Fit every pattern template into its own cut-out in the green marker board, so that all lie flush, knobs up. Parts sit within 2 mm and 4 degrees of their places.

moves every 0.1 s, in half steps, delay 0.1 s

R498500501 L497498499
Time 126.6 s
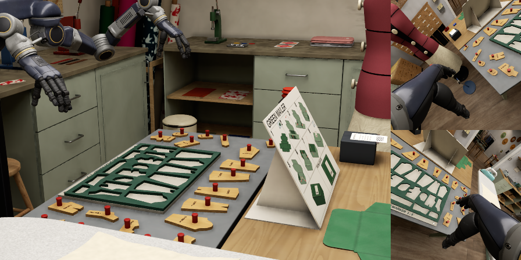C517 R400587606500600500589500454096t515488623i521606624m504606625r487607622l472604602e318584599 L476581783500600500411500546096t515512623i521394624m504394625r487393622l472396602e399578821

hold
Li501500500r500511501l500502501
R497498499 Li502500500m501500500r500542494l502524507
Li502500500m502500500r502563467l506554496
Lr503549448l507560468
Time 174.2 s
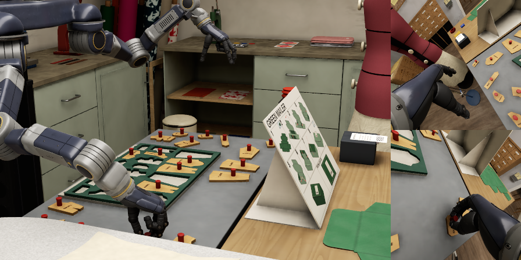C517 R472646527500600500592500539008t515535625i524557625m507558626r490541564l479539558e384594554 L520581749500600500407500536096t515512623i523394624m506394625r490460566l479461560e439578778

R488456585
R486454612500496500500e458524509
R486460627e466522512
R486474634503496501500e475526517
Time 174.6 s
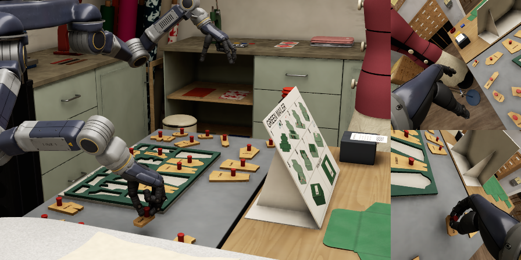C517 R470637547500600499591500541008t515535625i524558625m507558626r490540563l479539557e376599555 L520581749500600500407500536096t515512623i523394624m506394625r490460566l479461560e439578778

R486488634502494499500e483530522
R484496634e491532525
R484496634502496499500e498530527
R484498634503496501500e508526525
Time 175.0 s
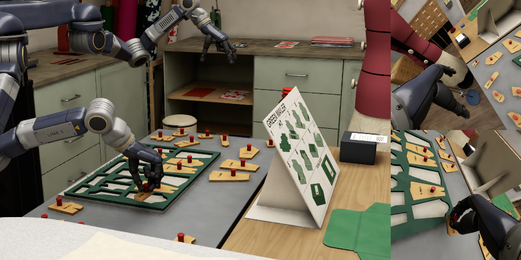C517 R467634576501600499590500544008t515535625i524558625m507558626r490540563l479539557e371606560 L520581749500600500407500536096t515512623i523394624m506394625r490460566l479461560e439578778

R486500634501494502500
R486500634
R485498632502496499500
R485498632502496499500
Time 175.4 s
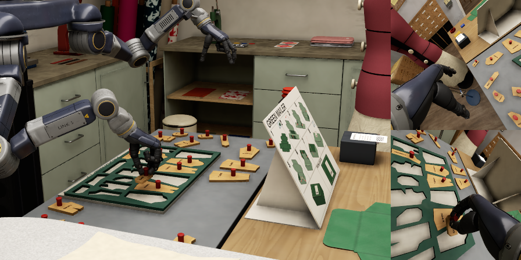C517 R464634605500600500588500547008t515535625i524558625m507558626r490540563l479539557e374611566 L520581749500600500407500536096t515512623i523394624m506394625r490460566l479461560e440578778

R484500632500496500500e550512527
R484500632500496500500e557508528
R485498632502496499500e567508537
R485498632500496500500e577504544
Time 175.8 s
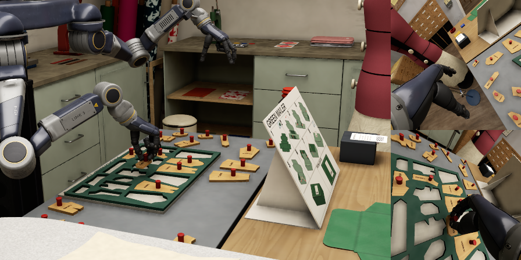C517 R461634635500600500587500549008t515535625i524558625m507558626r490540563l479539557e384615572 L520581749500600500407500536096t515512623i523394624m506394625r490460566l479461560e440578778

R485498632499496503500e587498553
R485498632500496504500e595488562
R486500634499496507500e598480574
R486502634498494510500e594474586
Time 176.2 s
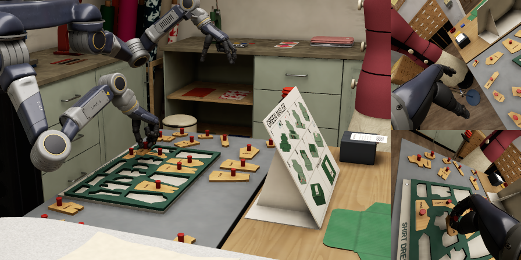C517 R458634664497600499585503552008t515535625i524558625m507558626r490540563l479539557e403614584 L520581749500600500407500536096t515512623i523394624m506394625r490460566l479461560e440578778

R485506632498494510500e580472594
R486516618499496507500e559476590
R488524600499498507500e539480579
R490524565500498506500
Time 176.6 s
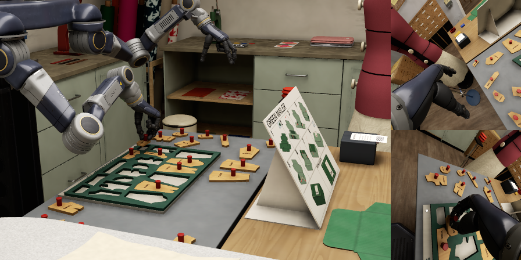C517 R456637691490599495583511554008t515535625i524558625m507558626r490540563l479539557e421608603 L520581749500600500407500536096t515512623i523394624m506394625r490460566l479461560e440578778

R493520531500498504500
R498510510
R498502501
hold
